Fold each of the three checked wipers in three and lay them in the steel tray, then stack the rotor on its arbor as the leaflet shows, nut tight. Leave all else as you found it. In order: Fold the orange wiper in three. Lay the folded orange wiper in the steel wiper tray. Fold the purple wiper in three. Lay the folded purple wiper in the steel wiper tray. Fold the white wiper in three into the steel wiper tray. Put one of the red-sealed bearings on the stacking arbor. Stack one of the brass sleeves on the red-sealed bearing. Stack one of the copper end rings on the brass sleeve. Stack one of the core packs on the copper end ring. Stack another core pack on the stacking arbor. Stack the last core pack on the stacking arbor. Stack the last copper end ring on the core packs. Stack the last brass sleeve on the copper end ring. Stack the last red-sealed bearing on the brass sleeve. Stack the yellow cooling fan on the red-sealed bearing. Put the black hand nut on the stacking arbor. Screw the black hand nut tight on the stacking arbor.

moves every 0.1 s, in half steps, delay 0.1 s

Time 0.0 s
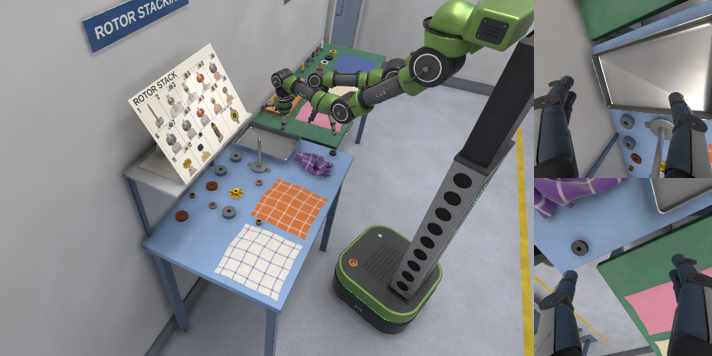C544 R572760606500600500430500571126t500425646i512574647m488574647e638679589 L511748602467588534562548437126t500575645i512426647m488426647e580685532

R504498499 L502498498
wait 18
R502498500502502502500 L506498499
R499500504t500501500 L509498497500498500500t500499500i500501500m500501500
R493502509503506505500t500504502i500497501m500497501 L515498494502494498500t500495501i500504501m500504501
R488504514505510507500t500503500i500497500m500497500 L522498491503490496500t500497500i500503500m500503500
R483508520508514511500t500505501i500496501m500496501 L528500486505488495500t500495501i500504501m500504501
R478512525510518514500t500512503i500491503m500491503 L535498483505484493500t500489503i500509502m500509502
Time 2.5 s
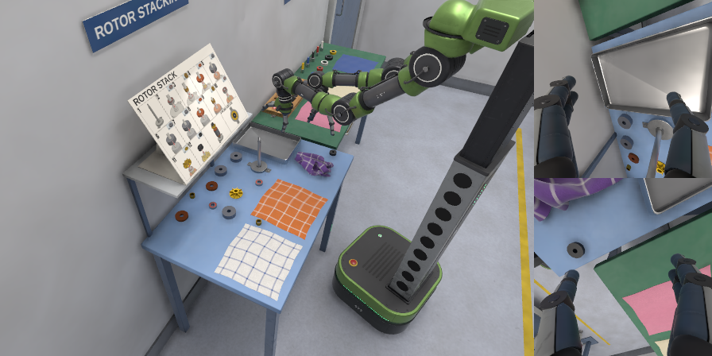C544 R571761607498600502432498573126t500428647i512571647m488571647e637678590 L512748602466588534564548439126t500572646i512429647m488429647e581687531

R475514529514522516500t500503499i500497499m500497499 L542498480507482493500t500498500i500501500m500501500
R475514532515526519500 L548500479507478491500t500493501i500505501m500505501
R481512531517528521500t500498498i500501498m500501498 L552502478508476489500t500503497i500499498m500499498
R489508529515530523500t500502499i500498499m500498499 L552500478510472489500t500500498i500501498m500501498
R500504524509534520500t500504500i500496500m500496500 L552500478510470487500t500500499i500501499m500501499
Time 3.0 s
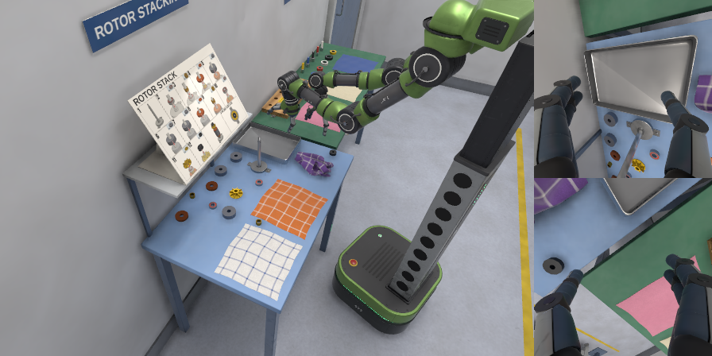C544 R565764613488599512445484582116t500433646i512566647m488566647e639680590 L520748598467588534574547451112t500564647i512435648m488435648e587693526

R509500522501536516500i500496500m500496500 L552500480510466487500t500496500i500504500m500504500
R515498521498538514500t500504500i500496500m500496500 L552502480510464485500t500495500i500505500m500505500
R517498521496538514500i500496500m500496500 L552502480510464485500
R519498519494538513500t500504500i500496500m500496500 L551502482510464485500t500496500i500504500m500504500
R522496518494538513500t500503500i500495500m500495500 L551500482510464485500t500496500i500504500m500504500
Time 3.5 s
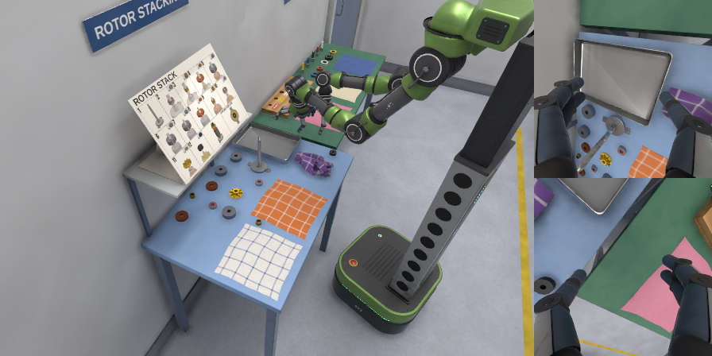C544 R566764618481597518469477592104t500439646i512561647m488561647e648688589 L530749594467589532587542473104t500561646i512440647m488440647e594699519

R525494518494540511500t500503500i500495500m500495500 L551502482510464485500t500496500i500504500m500504500
R528494517494540511500t500504500i500495500m500495500 L549502481510464485500t500496500i500505500m500505500
R530492515494540511500i500495500m500495500 L549502481510462485500t500496500i500505500m500505500
R532492515494538513500t500507500i500495500m500495500 L549500483510462485500t500496500i500505500m500505500
R537490512494538513500t500504500i500495500m500495500 L549502483511462483500t500496500i500505500m500505500
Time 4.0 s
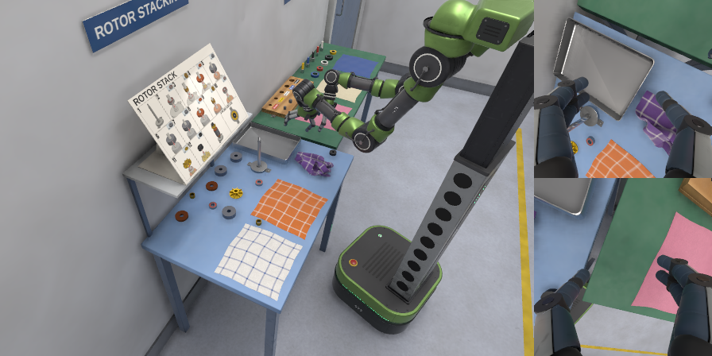C544 R570763622479596519497480598092t500444646i512554647m488554647e658695588 L540749591468590530594534499092t500555646i512446647m488446647e601704512

R541490512494538513500t500507500i500495500m500495500 L549502485511464483500t500496500i500505500m500505500
R545488509494540511500t500504500i500495500m500495500 L549502485510464485500t500496500i500505500m500505500
R549486508494540511500t500504500i500495500m500495500 L549502485510464485500t500496500i500505500m500505500
R554484506494540511500t500504500i500495500m500495500 L549502485510464485500t500496500i500505500m500505500
R558482503494538513500i500495500m500495500 L547502487510462485500t500496500i500505500m500505500
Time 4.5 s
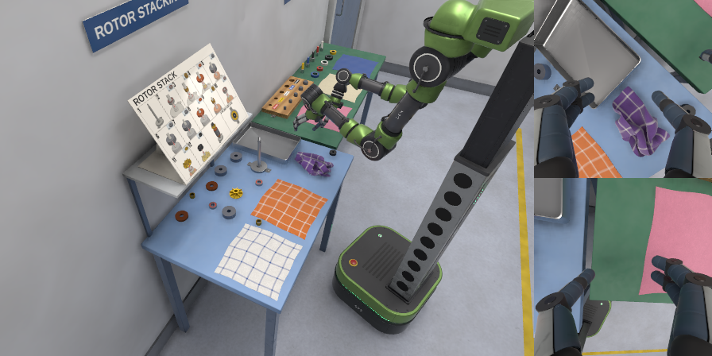C544 R578761625476595521526485595078t500451646i512546647m488546647e670701585 L549750588470591528594523526079t500549646i512453647m488453647e608707504

R564480502494538513500t500504500i500495500m500495500 L547502487510462485500t500495500i500505500m500505500
R571478501494538511500t500504500i500495500m500495500 L544502489510462485500t500495500i500505500m500505500
R575474498494538511500t500504500i500495500m500495500 L544502489510464485500t500495500i500505500m500505500
R578472496494538511500t500504500i500495500m500495500 L542502488510466487500t500495500i500505500m500505500
R576472494494534511500t500504500i500495500m500495500 L540502490510468487500t500495500i500505500m500505500
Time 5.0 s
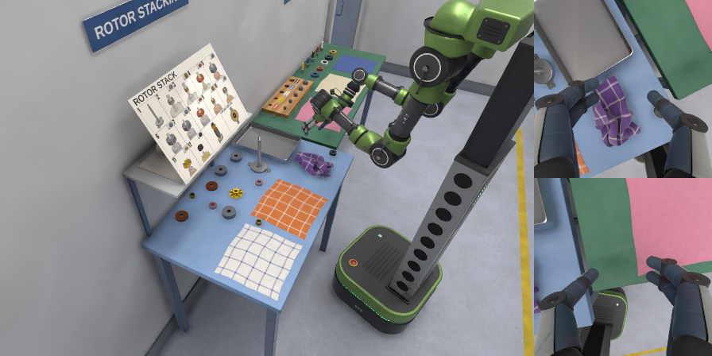C544 R591757626475594524551492586065t500457646i512539647m488539647e684707578 L559751586472592527585511551066t500543646i512460647m488460647e616709497

R572474493496530510500t500505500i500495500m500495500 L534502491510472489500t500495500i500505500m500505500
R562478492497526508500t500505500i500497500m500497500 L530502492507476491500t500495500
R554482492497522506500t500505500i500498500m500498500 L523500496505480493500t500495499i500504499m500504499
R539486494497516504500t500505499i500496500m500496500 L517500497503486494500t500497500i500502500m500502500
R527490496500510502500t500502500i500499500m500499500 L510500498503490496500t500495499i500504499m500504499
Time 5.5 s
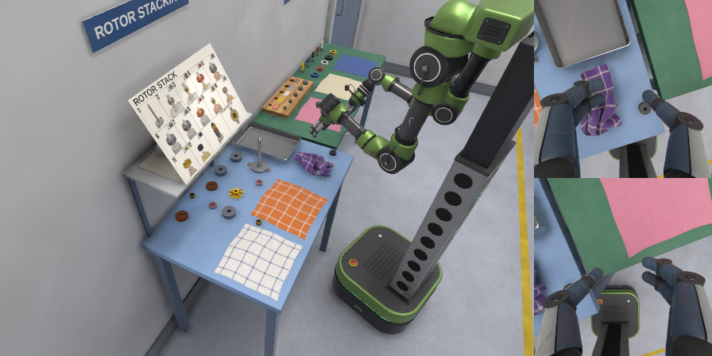C544 R604753625474593526568499573053t500464646i512534647m488534647e698710569 L565751584473593527574502567052t500535646i512466646m488466646e621710491

R517494497 Lt500500501i500500501m500500501
Lt500501500i500499500m500499500
R504498499
hold
hold
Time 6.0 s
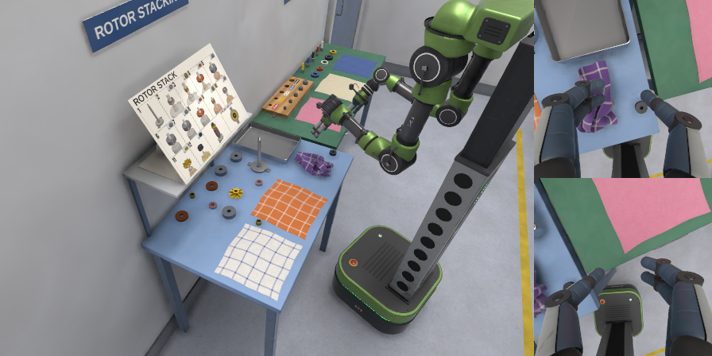C544 R608751624474593527571500570050t500466646i512533647m488533647e701710566 L566751584474593526571500570050t500534645i512467646m488467646e622710490

hold
hold
L502498498
R503498496
L503498496
hold
L502498498
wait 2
B500502502
B500510506
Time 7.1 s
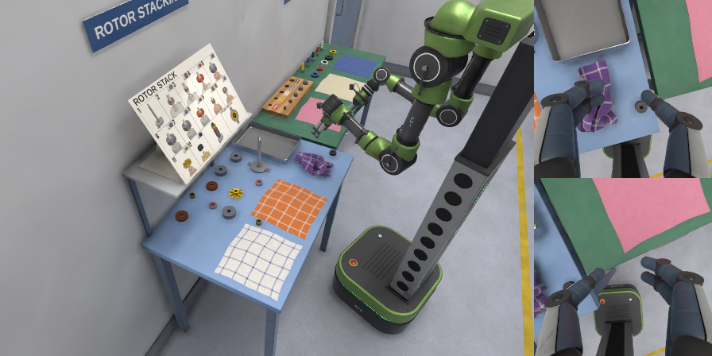C544 R608751624474593527571500570050t500466646i512533647m488533647e701710566 L567751584474593526571500570050t500534645i512467646m488467646e622710490

B500521513
B499531520
B498541526
B498549531
B498555535
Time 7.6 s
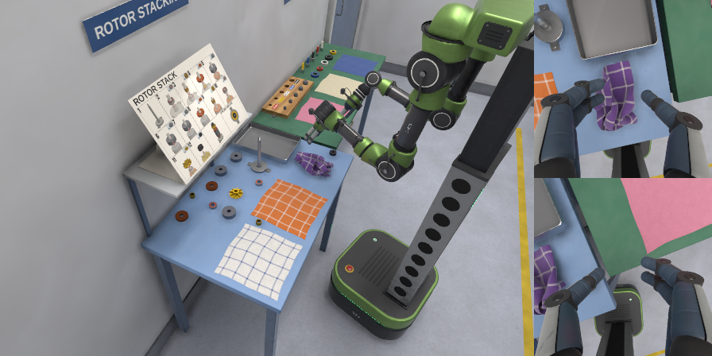C544 R593751611472593525567500574050t500466646i512533647m488533647e688710558 L554751568472593525567501574050t500534645i512467646m488467646e615710477

B498559537
B497562539
L502498498 B497563540
B497562539
B497558537
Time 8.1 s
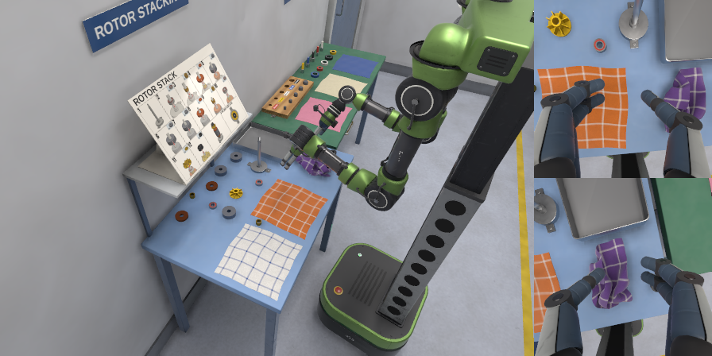C544 R557751572469593521556500583050t500466646i512533647m488533647e660710534 L525751525469593520556500583050t500534645i512467646m488467646e599710443

B497553535
B498547530
B499539524
B500529518
B500518512
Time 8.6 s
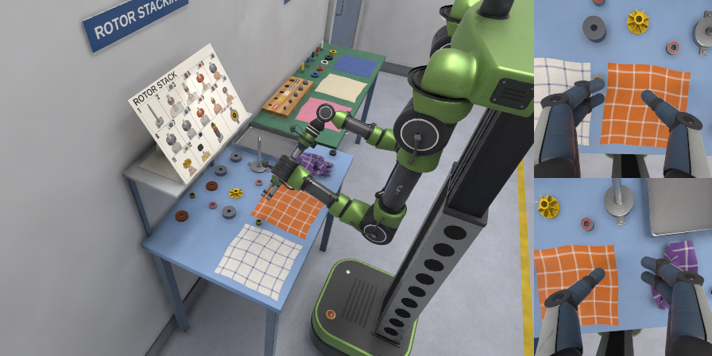C544 R532751535467593518545499589050t500466646i512533647m488533647e639710511 L506751484467593517545500589050t500534645i512467646m488467646e590710413

B500507506
hold
hold
hold
hold
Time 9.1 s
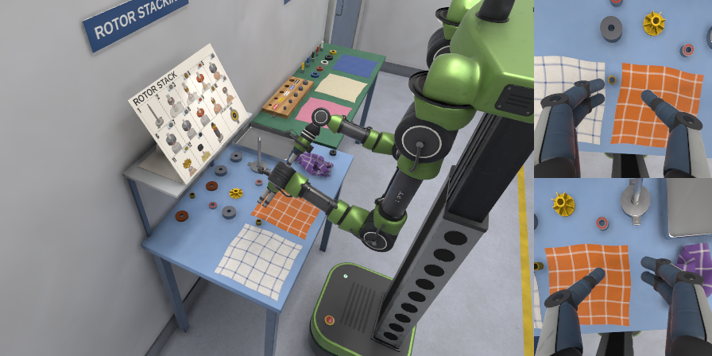C544 R529751530466593516543500590050t500466646i512533647m488533647e636710507 L504751478466593516543500590050t500534645i512467646m488467646e588710408

hold
hold
hold
hold
hold
